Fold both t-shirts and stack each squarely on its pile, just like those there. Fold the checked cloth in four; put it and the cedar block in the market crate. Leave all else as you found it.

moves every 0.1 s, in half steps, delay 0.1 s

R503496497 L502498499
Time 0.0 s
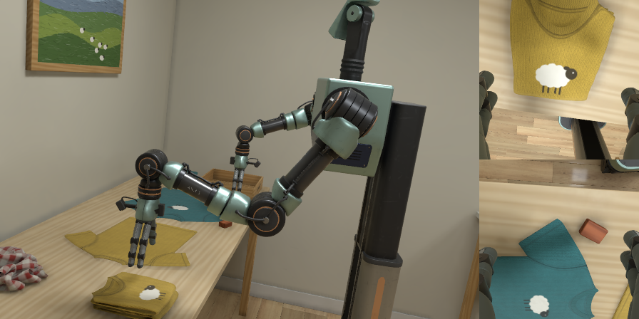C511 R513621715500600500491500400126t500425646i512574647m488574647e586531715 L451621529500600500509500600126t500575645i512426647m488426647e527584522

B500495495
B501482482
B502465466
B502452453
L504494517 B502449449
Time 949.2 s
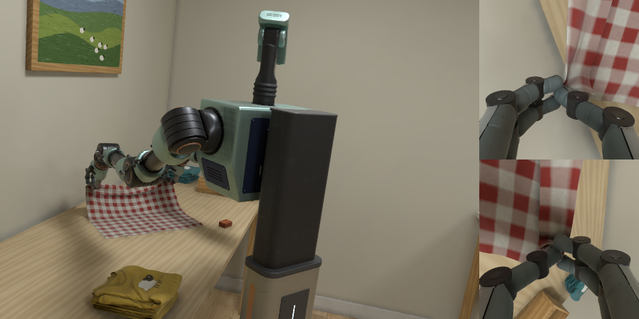C511 R432626743458569559434432533000t500493643i512503645m488504644e513581651 L365626689458569559548572450000t500504643i512496645m488495645e434583587

R503546497e498536504 L502546496e497538503
R502550499e497534505 L500550497e495534504
R503544497e497532505 L502546499e495534504
R503540495e498536504 L502540496e497536503
R502536496e498534504 L503536497e497534503
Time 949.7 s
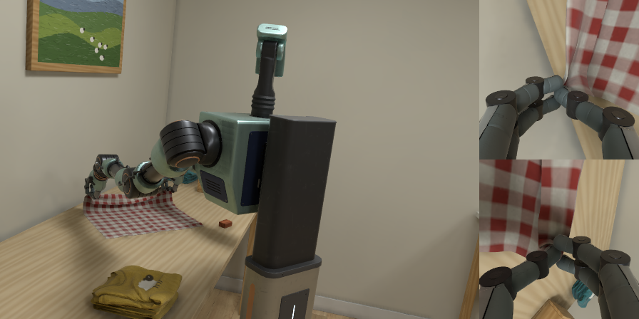C511 R432638743458569559434432533000t500493643i512503645m488504644e512590651 L365638689458569559548572450000t500504643i512496645m488495645e434592587

R502538496e497532505 L503538497e497536503
R503534497e498536504 L503536497e497538503
R503522497e498534504 L502522496e497534503
Re498516504 Le497516503
R502496496500500500500
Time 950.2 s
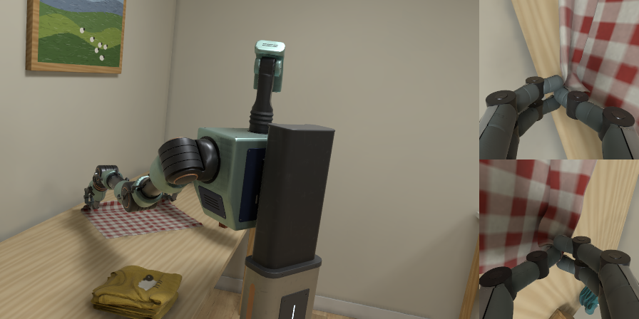C511 R432647743458569559434432533000t500493643i512503645m488504644e513602651 L365647689458569559548572450000t500504643i512496645m488495645e434604587

L503494497
hold
hold
hold
R503498497 B501500500
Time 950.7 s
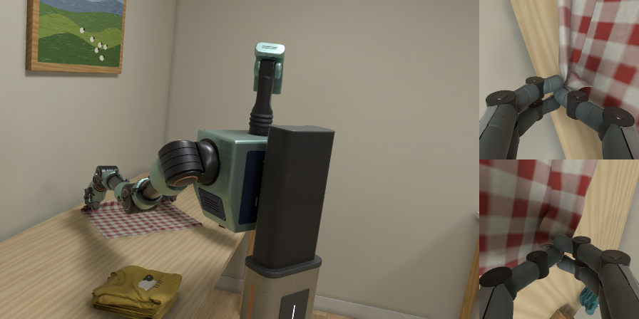C511 R432647743458569559434432533000t500493643i512503645m488504644e512602651 L365647689458569559548572450000t500504643i512496645m488495645e434604587

B509500500
B521500500
B530500500
B529500500
B519500500
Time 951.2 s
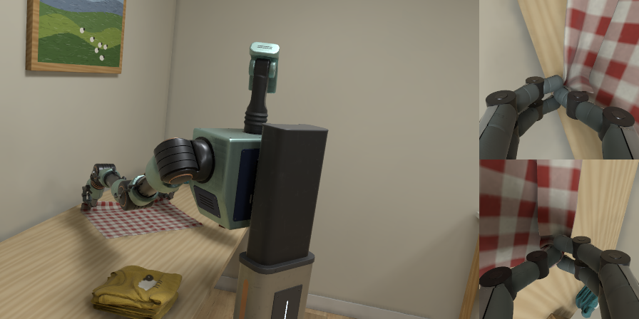C511 R427647750458569559434432533000t500493643i512503645m488504644e508601657 L360647696458569559548572450000t500504643i512496645m488495645e430603593

hold
hold
hold
hold
hold
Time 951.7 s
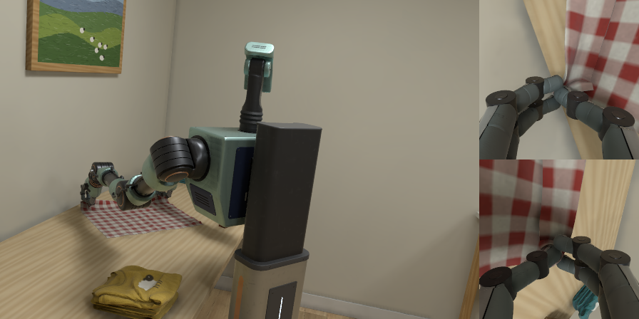C511 R425646751458569559434432533000t500493643i512503645m488504644e505602660 L359646697458569559548572450000t500504643i512496645m488495645e427604596

hold
hold
hold
hold
hold
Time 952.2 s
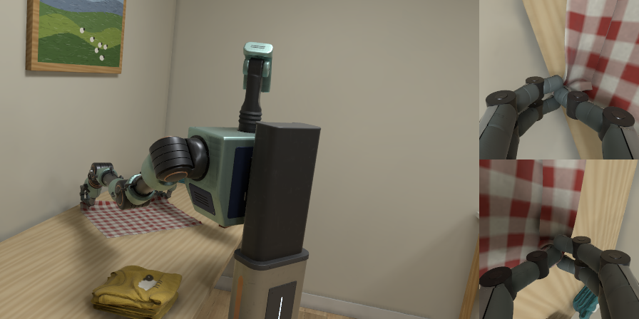C511 R425647752458569559434432533000t500493643i512503645m488504644e505602660 L358647698458569559548572450000t500504643i512496645m488495645e427604597

hold
hold
R503496497
hold
hold
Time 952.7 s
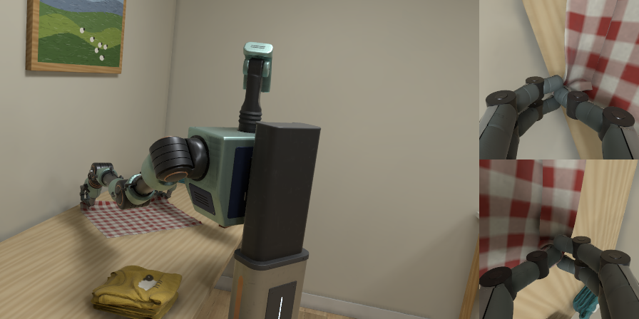C511 R425647752458569559434432533000t500493643i512503645m488504644e505602660 L358647698458569559548572450000t500504643i512496645m488495645e427604597

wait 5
Rt500518490i500486492m500486493 Lt500482490i500514493m500515493
Rt500510496i500494497m500493497 Lt500491495i500507496m500508497
R503496497t500499501i500505501m500504501 L502496496t500504501i500497500m500497501
Rt500494503i500509502m500508502 L502494496t500509502i500493501m500493501
R503494497t500491503i500511502m500510502 Lt500511503i500490502m500491502
Rt500492502i500509501m500508502 L502496499t500509502i500493501m500493501
R502494496t500494500i500506500m500506500 L502496499t500506501i500494501m500495501
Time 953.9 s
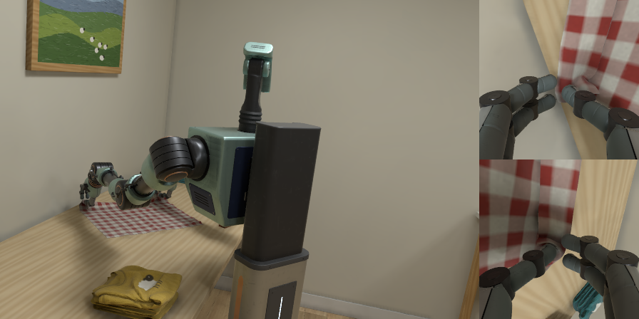C511 R425647752459569559434432533011t500486646i512513647m488513647e505602660 L358647698458569559548572450010t500514646i512487647m488487647e427604597

R502494496t500497500m500503500 L503494497t500503500i500497500m500497500
R502492496t500496500i500503500m500504500 L503492495t500504500i500496500m500496500
R503490495497502500500 L505490493499500498500
R506488492496502498500t500496500i500504500m500504500 L505488493496500498500t500504500i500495500m500495500
R508488491495502497500 L506488492495500497500
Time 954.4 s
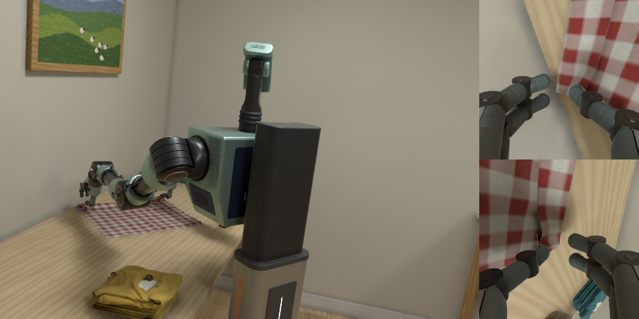C511 R425646752459570559434433534020t500481646i512518647m488518647e505602660 L358645697459570559548571449020t500519646i512482647m488482647e427604596

R508488488492502496500t500496500i500505500m500504500 L510488490493502495500t500504500i500495500m500495500
R508486488492504496500 L508486488492502494500
R510486487491504495500t500496500i500504500m500504500 L507486487489500493500t500504500i500496500m500496500
R510488484488506494500 L507488484489500493500
R512486480485506494500t500497500i500503500m500503500 L509488480487502493500t500503500i500497500m500497500
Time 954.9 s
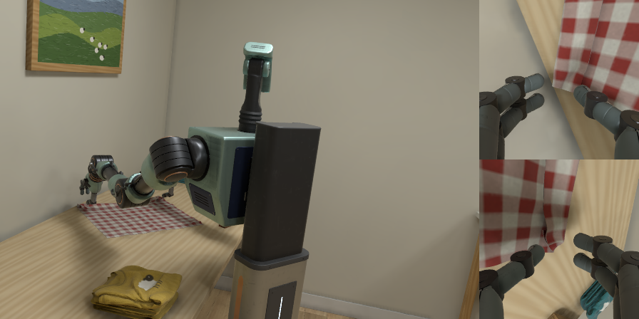C511 R427643749464577554433439542032t500475646i512524647m488524647e504601660 L360643695463576553552564443032t500525646i512476647m488476647e426603597

R513488474484506493500 L510488474484502490500
R514488470482508491500t500497500i500503500m500503500 L510486471484502490500t500503500i500498500m500497500
R518488468482508491500 L510486468483502488500i500498500m500498500
R518486465481508490500t500497500i500503500m500503500 L511486466483502488500t500503500i500497500m500497500
R519488464481508490500 L512488464483502488500
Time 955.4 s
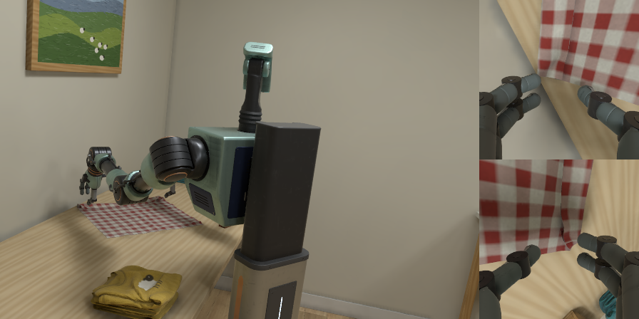C511 R431641741474586543432452555039t500471646i512527647m488527647e503599660 L362640687472586542556550434039t500529646i512473647m488472647e424600598

R518488465481508490500t500497500i500503500m500503500 L512492464483502488500t500503500i500497500m500497500
R518492465480508491500 L509490464481502487500
R516494466480508491500t500498500i500502500m500503500 L511492466481502487500t500502500i500498500m500498500
R516496466480508491500 L512496467483502488500
R516498466482508491500t500499500i500502500 L512498467484502490500t500501500i500498500m500499500
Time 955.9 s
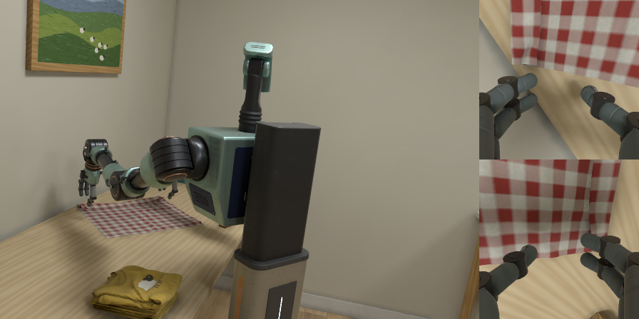C511 R435639732484595528433468567045t500468646i512530647m488531647e501596660 L365639678482594528559533426046t500532646i512469647m488469647e422597598

R518500468482508491500 L510500468484502490500i500499500m500499500
R518504468484508493500t500499500m500501500 L512502470484502490500t500501500i500499500m500499500
R517504471484506493500 L512506470484502490500i500499500m500499500
R517510471485506491500t500498500i500501500m500501500 L512508470485500491500t500502500m500498500
R517510473487506493500m500501500 L512510470487500493500i500499500
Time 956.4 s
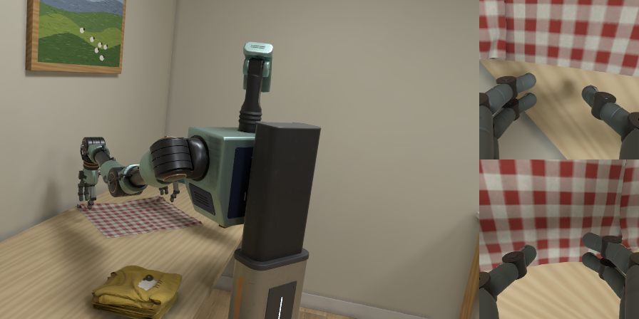C511 R439641725492598515436483575048t500467646i512532647m488532647e501595660 L368641671491599514560517422048t500533646i512468647m488468647e420595598

R516512472487506493500i500501500m500501500 L513512471488502492500i500499500
R515512475488506494500 L511512473488502492500i500499500
R514510476489504496500i500501500m500501500 L510510477489500493500i500499500
R514510479491504495500 L509510480491500495500i500499500
R512510483492504496500 L509508482493502495500
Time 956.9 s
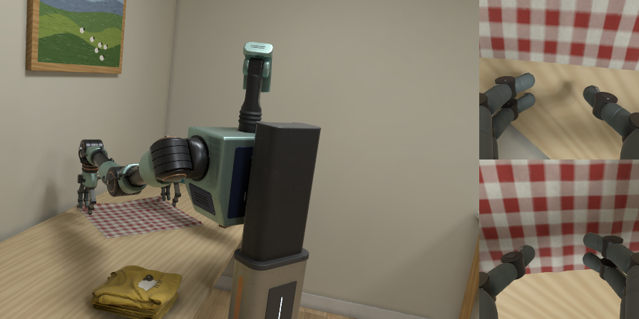C511 R442644719497600506439493579050t500466646i512533647m488533647e501596660 L370644665496600505560506420050t500534646i512467647m488467647e419595598

R510508484493502498500 L507508484495502497500
R510506487493502498500t500499500i500501500m500501500 L507508487495500497500t500501500i500499500m500499500
R507504489 L507504489
R505502493499502498500 L504500492497500497500
R503500495499500498500
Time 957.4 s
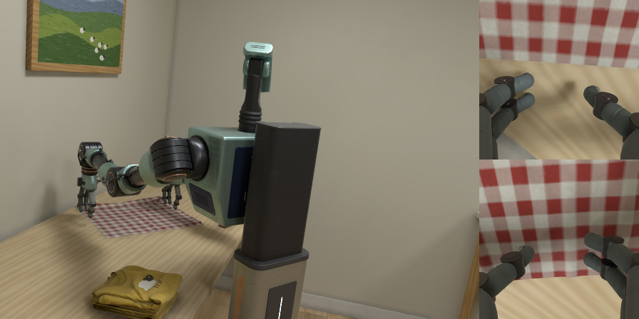C511 R444647716499600501440499580051t500465646i512534647m488534647e501597660 L371647662499600501560501420051t500535646i512466647m488466647e419595598

hold
hold
hold
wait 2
L505498496
hold
